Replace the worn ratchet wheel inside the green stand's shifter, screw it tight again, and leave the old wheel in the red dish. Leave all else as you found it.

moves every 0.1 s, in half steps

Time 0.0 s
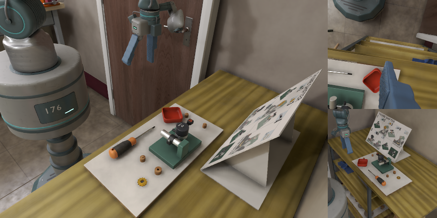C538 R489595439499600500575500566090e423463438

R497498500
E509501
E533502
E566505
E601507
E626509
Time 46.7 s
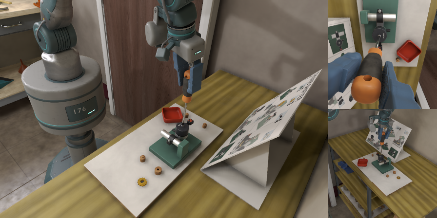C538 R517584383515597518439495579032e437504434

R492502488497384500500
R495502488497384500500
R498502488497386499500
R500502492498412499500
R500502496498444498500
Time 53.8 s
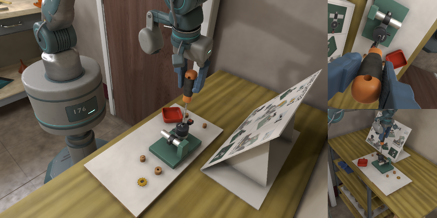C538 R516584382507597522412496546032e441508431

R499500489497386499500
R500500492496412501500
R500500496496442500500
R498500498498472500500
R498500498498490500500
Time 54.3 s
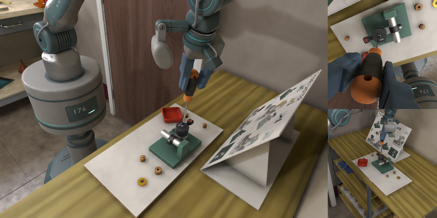C538 R516584380492597522402496480032e449516427

hold
hold
R498492502498502500504
R498482502
R496480501
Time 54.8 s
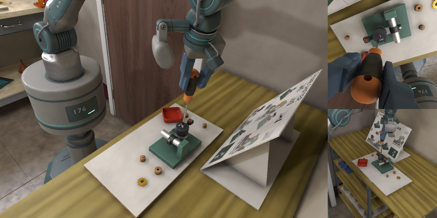C538 R516583380492597521402496480032e449516427

R493486503498502500500
R491490506500508500500
R490488510500516500500
R485488513500536498500
R481488517500560498500
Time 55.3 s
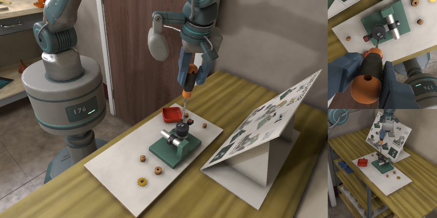C538 R515580382495598522400496493032e445512429

R478488520502584498500
R477492521506600498500
R472496514511608495500
R466500506520610491500
R460504496532610490500
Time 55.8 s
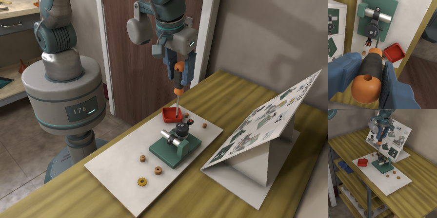C538 R510580386516596523425496566032e430500436

R456510489541610489500
R455516482548608494500
R454520481554606498500
R456526478560602506500
R456532478563598511500
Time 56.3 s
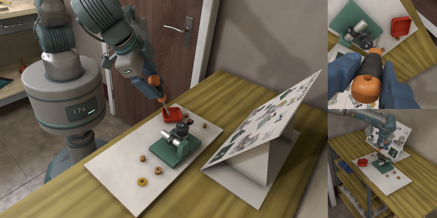C538 R498584382548583529511462592032e417495436

R460538477568594517500
R460544476572590521500
R461550475576584527500
R463556475581578531500
R465562477586572537500
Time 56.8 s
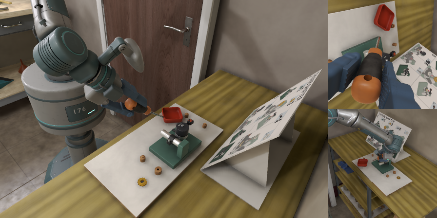C538 R487597374560571537575434505032e415501424

R466570479589564541500
R469576481589554541500
R470580487586544537500
R473582492574530525500
R475582494561518510500
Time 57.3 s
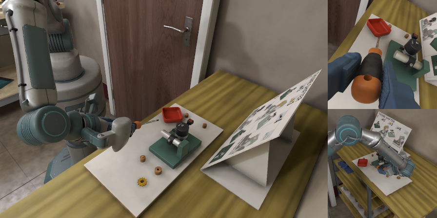C538 R480616370559555558577482438032e418522399

R481578500546508494500
R486570503533502485500
R489558505519500486500
R492546506511500491500
R497532505505500496500
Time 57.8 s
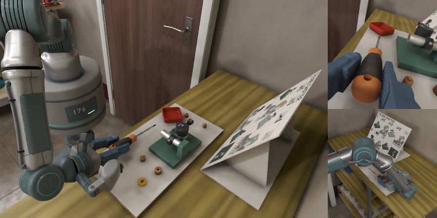C538 R475636369565529570573500432032e417545384

R498520504
R500510503500500500500
R500504503
hold
hold
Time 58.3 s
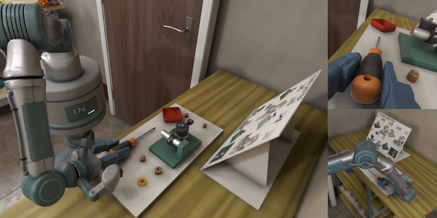C538 R475639369565528570573500432032e418548383

R500498503
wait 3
R503498503
R504498504
hold
hold
R501498504
hold
R501498504500500500520
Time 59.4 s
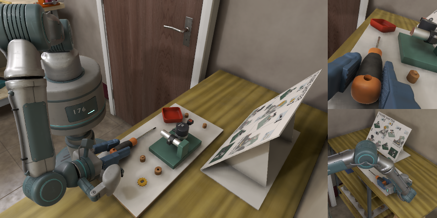C538 R475639370565528570573500432032e418548383

hold
hold
hold
hold
R501498501
R503494500
